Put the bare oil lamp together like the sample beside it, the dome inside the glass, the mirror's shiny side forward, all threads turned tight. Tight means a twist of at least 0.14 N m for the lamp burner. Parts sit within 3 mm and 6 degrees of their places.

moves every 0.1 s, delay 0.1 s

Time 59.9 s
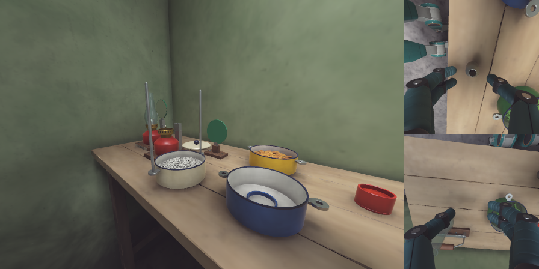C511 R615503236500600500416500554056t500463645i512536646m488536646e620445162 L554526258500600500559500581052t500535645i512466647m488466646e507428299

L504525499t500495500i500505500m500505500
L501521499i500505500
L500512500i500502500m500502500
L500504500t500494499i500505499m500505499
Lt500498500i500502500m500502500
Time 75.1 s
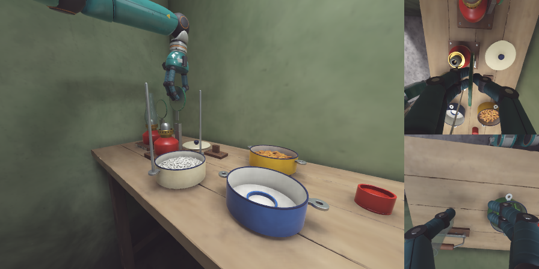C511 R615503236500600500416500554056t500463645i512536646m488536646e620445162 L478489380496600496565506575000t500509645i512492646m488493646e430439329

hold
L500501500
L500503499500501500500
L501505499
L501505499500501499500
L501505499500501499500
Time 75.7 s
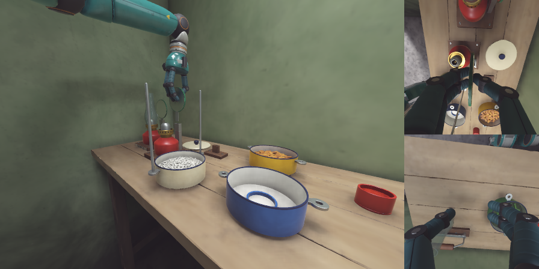C511 R614503237500600500416500554056t500463645i512536646m488536646e620445162 L478490379496600496566506575000t500509645i512492646m488493646e429440329

L500504499500501499500
L500504500500501500500
L500505500
L500506500
L500506500
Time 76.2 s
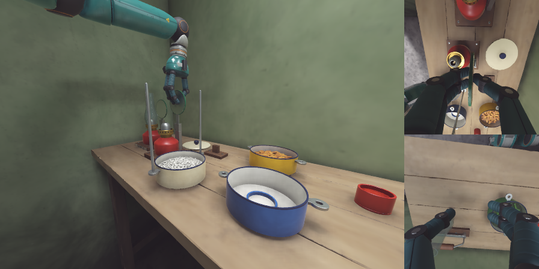C511 R614503237500600500416500554056t500463645i512536646m488536646e620445162 L478493379497600496567505574000t500509645i512492646m488493646e428441329

L500505500
L500505500
L500505500
L500505500
L500505500
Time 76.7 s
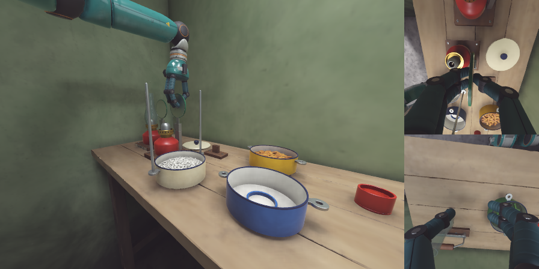C511 R614503237500600500416500554056t500463645i512536646m488536646e620445162 L478496379496600496567506574000t500509645i512492646m488493646e428442329

L500506500
L500506500
L500506499
L500505499
L500505500
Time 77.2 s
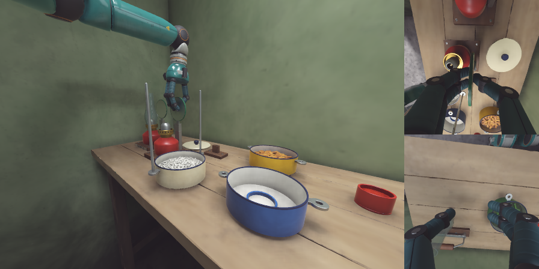C511 R614503237500600500416500554056t500463645i512536646m488536646e620445162 L478499379497600496567505574000t500509645i512492646m488493646e428443329

L500500500
hold
hold
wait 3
Lt500492497i500506498m500507497
L500500500500499500500t500498499i500502499m500502499
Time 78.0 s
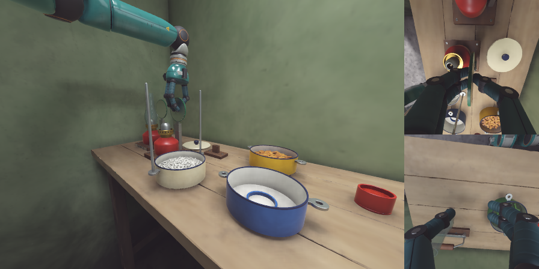C511 R614503237500600500416500554056t500463645i512536646m488536646e620445162 L478499379497600496567505574000t500508645i512492646m488493646e427443329

L500499500t500501500i500499500m500499500
R502499501 L500497500t500502500i500498500m500498500
R514494503 L500489501t500503500i500497500m500497500
R528488506 L500479500500501500500t500504500i500495500m500495500
R544482509 L501470500t500506500i500494500m500493500
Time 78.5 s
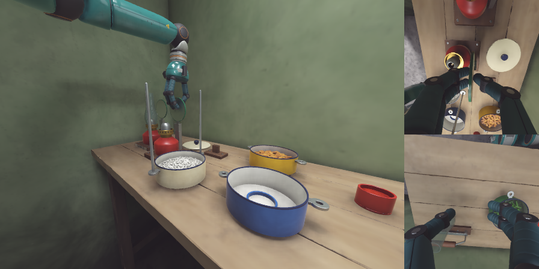C511 R619502237500600500416500554056t500463645i512536646m488536646e621445163 L478496379497600496567505574005t500512645i512489646m488490647e428442329

R555479512 L501463500t500505500i500495500m500494500
R560482513 L500457500501500499500i500496500
R558490513 L500453500502500498500t500502500i500498500
R541506509 L499460500502500498500
R523518505 L500470500503500498500
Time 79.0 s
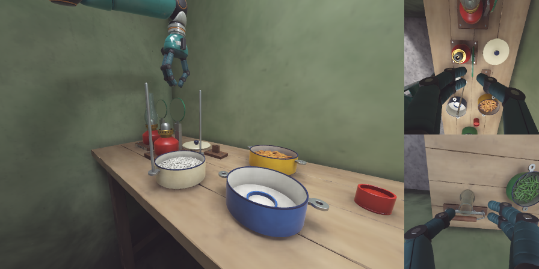C511 R647494243499600500416499554056t500463645i512536646m488536646e624448172 L478474379499600498568502574017t500518645i512483646m488483647e430436328

R510515501500500498500 L500484500
R503506500
R500501500
L500500500
hold
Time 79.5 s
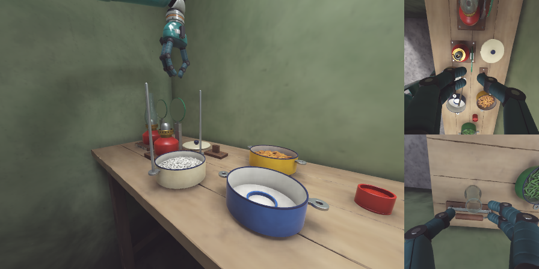C511 R651499244500600500416500554056t500463645i512536646m488536646e626449174 L478468379500600500568500574018t500518645i512483646m488483647e431434327

hold
hold
hold
hold
R499511501
R498523501
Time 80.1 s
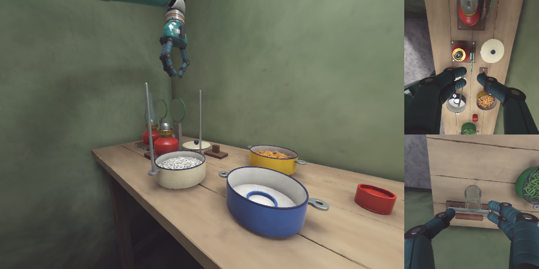C511 R651499244500600500416500554056t500463645i512536646m488536646e625449174 L478468379500600500568500574018t500518645i512483646m488483647e431434327

R498532501
R499534500t500504500i500496500m500496500
R500528500t500505500i500495500m500495500
R500520500501500500500
R500510500t500502500i500499500m500499500
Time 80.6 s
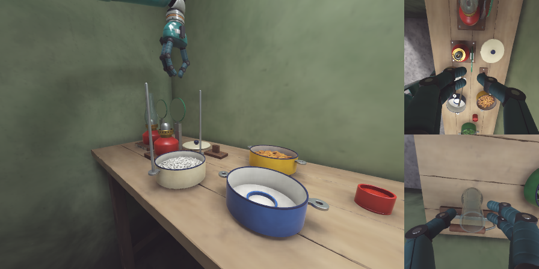C511 R650514245500600500416500554051t500466645i512533646m488533646e626452174 L478468379500600500568500574018t500518645i512483646m488483647e431434327

R500503499t500506499i500496499m500496499
Rt500502500i500499500m500499500
R500500500t500505499i500496499m500496499
Rt500504501i500496501m500496501
hold
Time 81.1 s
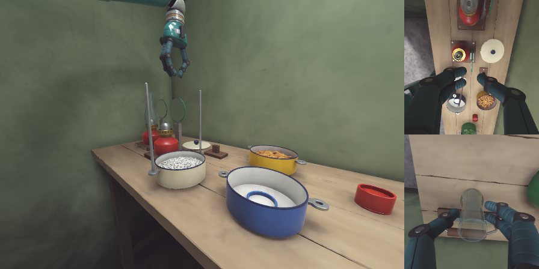C511 R650516245500600500416500554042t500471645i512530646m488530646e626452174 L478468379500600500568500574018t500518645i512483646m488483647e431434327

Rt500504501i500496501m500496501
Rt500505500i500495500m500495500
Rt500506500i500494500m500494500
Rt500501500i500499500m500494500
Rt500504499i500497499m500498499
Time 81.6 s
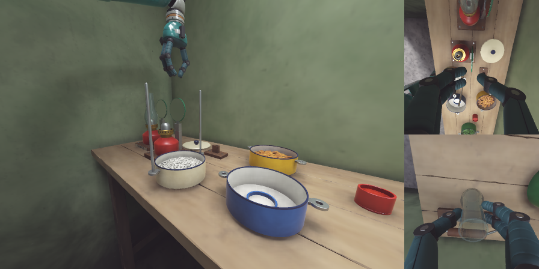C511 R650516245500600500416500554031t500476646i512525647m488524647e626453174 L478468379500600500568500574018t500518645i512483646m488483647e431434327

Rt500508497i500494498m500496498
Rt500512496i500492498m500494498
Rt500509497i500494498m500495498
Rt500509497i500493498m500494498
hold
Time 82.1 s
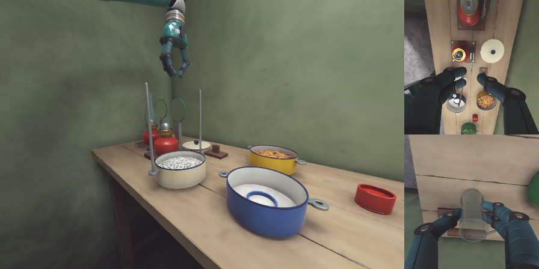C511 R650516245500600500416500554029t500477645i512524647m488523647e626453174 L478468379500600500568500574018t500518645i512483646m488483647e431434327

Rm500493498
Ri500492498
R500498500t500509497 L501500498
R500487500t500510497 L506500489
R498474501 L513500477e492495495
R490461501i500491498m500492498 L520500462
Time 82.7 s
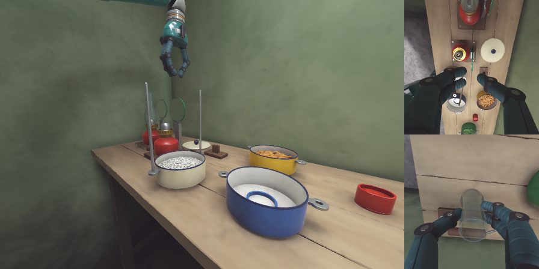C511 R650516245500600500416500554029t500477645i512524647m488523646e626452174 L479468378500600500568500574018t500518645i512483646m488483647e430434327

R480454503e497488500 L525500452
R467458505t500511497 L528500448
R455466506i500490497 L529501447
R448476506499500501500 L529501447500500499500
R445481507t500511496 L528500448e509490498
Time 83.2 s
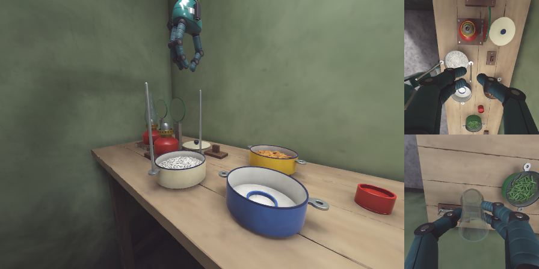C511 R639495246501600501416500554029t500477645i512524647m488523646e625447173 L491468355500600500568500574018t500518645i512483646m488483647e427431324

R443485508 L524500456
R443488508 L518500468499499500500
R442490508 L510500483
R441491508
R442492507e500492532
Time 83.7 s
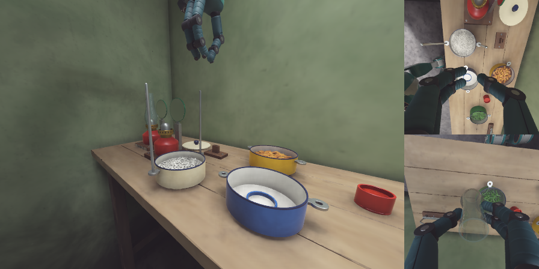C511 R606486251500600500416500554029t500477645i512524647m488523646e626445181 L503468332500600500567500574018t500518645i512483646m488483647e432427324

R444492507
R453494506
R465496505
R482498503
hold
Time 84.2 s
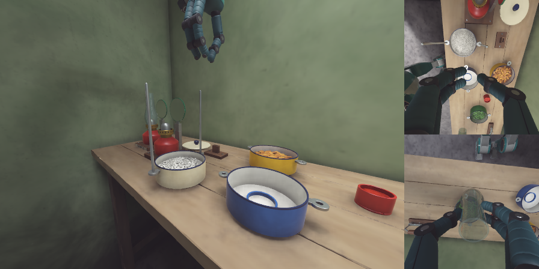C511 R579482254500600500416500554029t500477645i512524647m488523646e625442198 L503468332500600500567500574018t500518645i512483646m488483647e432427324

R500500499499500500500
hold
hold
hold
B501503505
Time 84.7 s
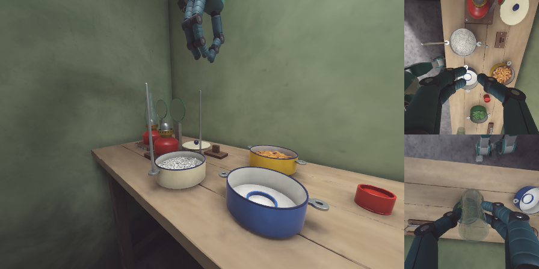C511 R578482254500600499416500554029t500477645i512524647m488523646e625442199 L503468332500600500567500574018t500518645i512483646m488483647e432427324

B504509514
B506516524
R498499503500500500500 B508522533
B510527541
B512530547
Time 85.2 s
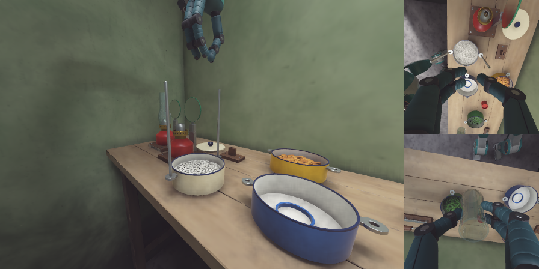C511 R578482254500600500416500554029t500477645i512524647m488523646e625442199 L503468332500600500567500574018t500518645i512483646m488483647e432427324

B513533551
B513536554
B513536555
B512535555
B512533552
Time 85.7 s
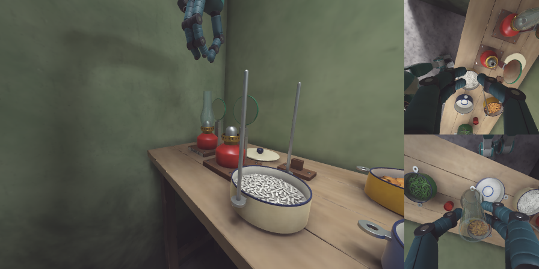C512 R578482254500600500416500554029t500477645i512524647m488523646e626442194 L503468332500600500567500574018t500518645i512483646m488483647e435427323

B511530546
B510526539
B508521532
B506515523
B503508514
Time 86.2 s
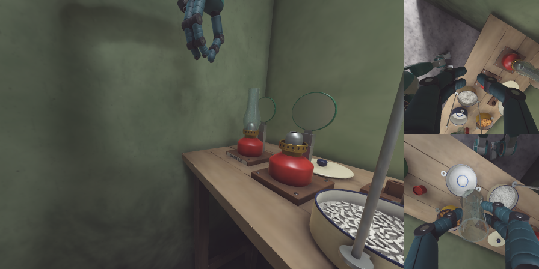C512 R578482254500600499416500554029t500477645i512524647m488523646e626442197 L503469332500600500567500574018t500518645i512483646m488483647e433427323

hold
hold
hold
hold
hold
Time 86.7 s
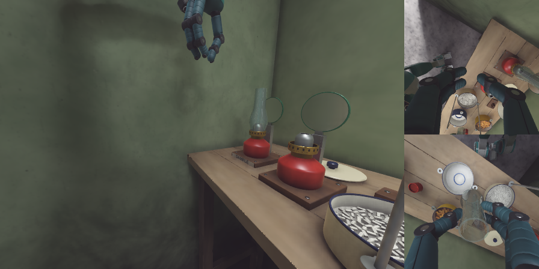C511 R578482254500600500416500554029t500477645i512524647m488523646e625442199 L503468332500600500567500574018t500518645i512483646m488483647e432427324

R498486501500502500500
R496472502500504500500
R487459509500507500500
R477454516500508500500e485475531
R468459526500509500500e477467537
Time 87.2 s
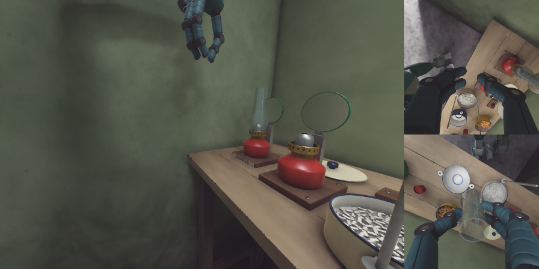C511 R574469257499600500420500560029t500477645i512524647m488523646e623438204 L503468332500600500567500574018t500518645i512483646m488483647e432427324

R464469535500510500500e472469542
R464479543500509500500e467471543
R468487549500509500500e466477541
R474494554501509500500e466486541
R481500558501509500500e468496541
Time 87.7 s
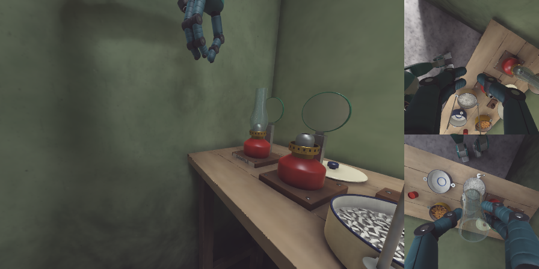C511 R556456278499600499432500573029t500477645i512524647m488523646e608422226 L503468332500600500567500574018t500518645i512483646m488483647e432427324

R490508560501509500500e471504539
R498514559501509501500e474509536
R506524556501509501500e479514531
R511533551501509500500
R512542540501509500500
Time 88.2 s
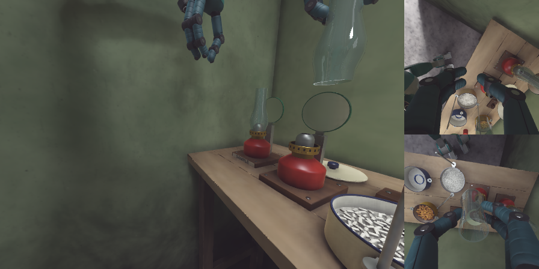C511 R553463309498600499445500584029t500477645i512524647m488523646e592424246 L503469332500600500567500574018t500518645i512483646m488483647e432427324

R511548528501508500500
R509544515501506500500
R504534506
R502518501e505506500
R501506500e502499498
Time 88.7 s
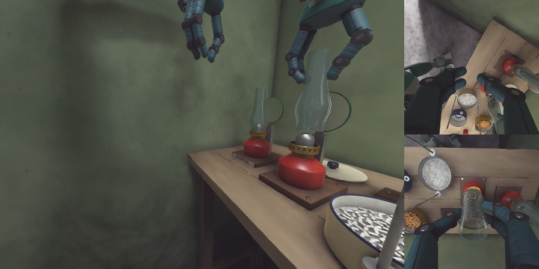C511 R557483319498600500454499589029t500477645i512524647m488523646e592436254 L503468332500600500567500574018t500518645i512483646m488483647e432427324

hold
hold
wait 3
R500500499
hold
hold
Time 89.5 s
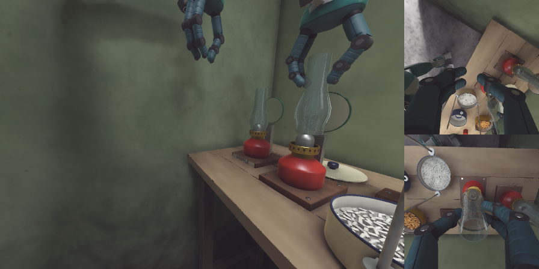C511 R557484319498600500454499589029t500477645i512524647m488523646e592436253 L503469332500600500567500574018t500518645i512483646m488483647e432427324

hold
R500500501
R500502502
R500503503
R500503504
R500504503500500501500
R500505502
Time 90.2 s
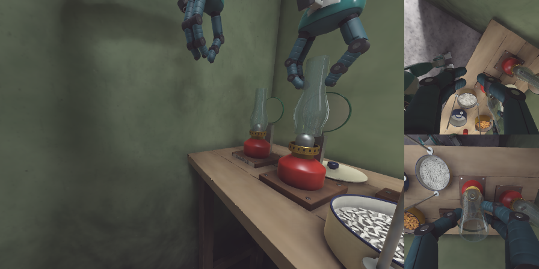C511 R557485320498600500454499589029t500477645i512524647m488523646e592437254 L503469332500600500567500574018t500518645i512483646m488483647e432427324

R500504500
R500504500
R500505500
R500505500
R500505500
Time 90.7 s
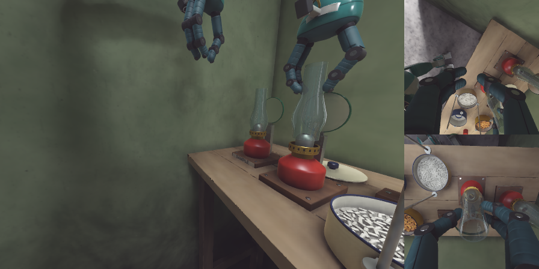C511 R557488321497600500454499589029t500477645i512524647m488523646e592438254 L503469332500600500567500574018t500518645i512483646m488483647e432427324

R500505500
R500505500
R500505500
R500505500
R500505500
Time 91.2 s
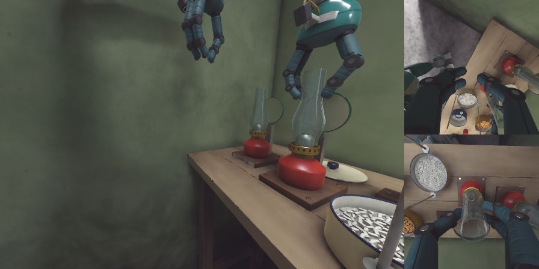C511 R557490321497600500454499589029t500477645i512524647m488523646e593440254 L503469332500600500567500574018t500518645i512483646m488483647e432427324

R500505500
R500505500
R500505500
R500505500
hold
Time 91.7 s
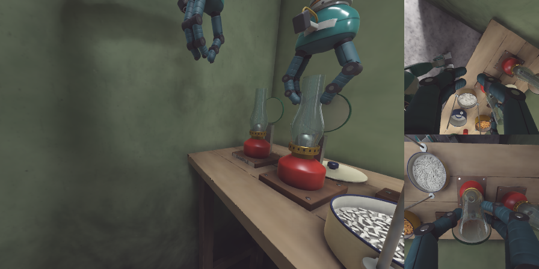C511 R557493321497600500454499589029t500477645i512524647m488523646e593441255 L503469332500600500567500574018t500518645i512483646m488483647e432427324

R500500500
hold
R500500500
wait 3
Rt500510497
R500500499500499500500t500505499i500495499m500496499
Rt500499500i500501500m500501500
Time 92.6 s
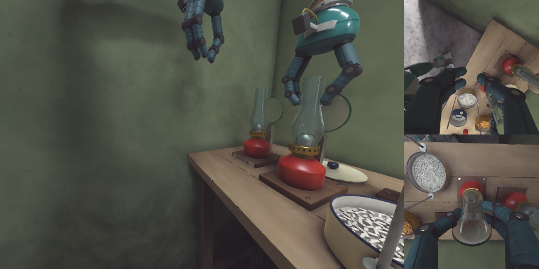C511 R557494321497600500454498589029t500477645i512524647m488523646e593441255 L503469332500600500567500574018t500518645i512483646m488483647e432427324

R500499500t500499500i500502500m500502500
R500497500t500498500i500503500m500503500
R500486500t500497500i500504500m500504500
R500474500500501500500t500493500i500506500m500506500
R500463500i500504500
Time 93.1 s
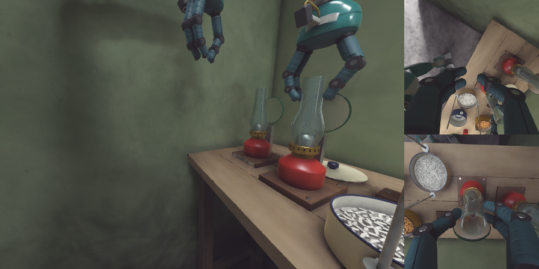C511 R557489321497600500454498589036t500474646i512528647m488527647e593440254 L503469332500600500567500574018t500518645i512483646m488483647e432427324

R499458497
R496461479500500499500e502477487
R493469459e516476474
R492480445500500499500
R491489441499500499500
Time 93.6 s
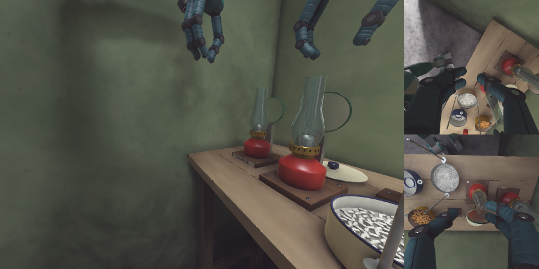C511 R555471309498600501454499589045t500468646i512531647m488531647e594430248 L503469332500600500567500574018t500518645i512483646m488483647e432427324

R492496449499500499500
R493499462499500499500
R496500479
R499500493
hold
